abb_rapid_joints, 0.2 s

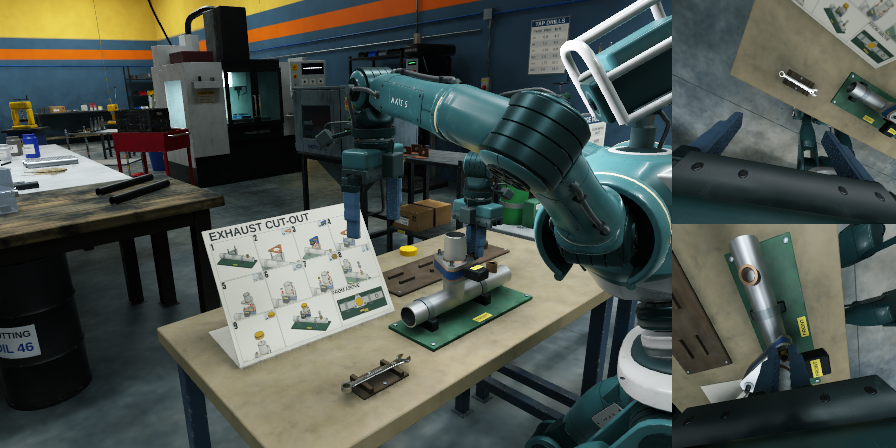R joints 109 28 -101 120 -77 79 17, 345 -60 153, 0 1 -100, -95 30 0, 14. L joints -5 121 26 106 126 -98 27, 352 370 335, 0 0 -100, 0 -100 0, 110. Torso joints 377. Base. Camera -58 1002 554, 59 -76 -28, -80 -60 -4
T_ROB_R: MoveAbsJ [108.7,28.1,-101.3,119.9,-76.9,79.5,16.5], vmax, fine, tool0;
T_ROB_R: g_MoveTo 13.9;
T_ROB_L: MoveAbsJ [-4.6,121.1,25.7,105.8,125.7,-98.4,27.1], vmax, fine, tool0;
T_ROB_L: g_MoveTo 110.0;
Set_torso [377.0];
Set_base [0.0,0.0,0.0];

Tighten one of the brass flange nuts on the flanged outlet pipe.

T_ROB_R: MoveAbsJ [110.7,27.4,-103.4,120.3,-76.2,77.6,43.3], vmax, fine, tool0;
T_ROB_R: g_MoveTo 10.4;
T_ROB_L: MoveAbsJ [-4.6,121.0,25.7,105.9,125.6,-98.3,27.1], vmax, fine, tool0;
Set_torso [378.1];
Set_base [0.1,0.0,0.0];
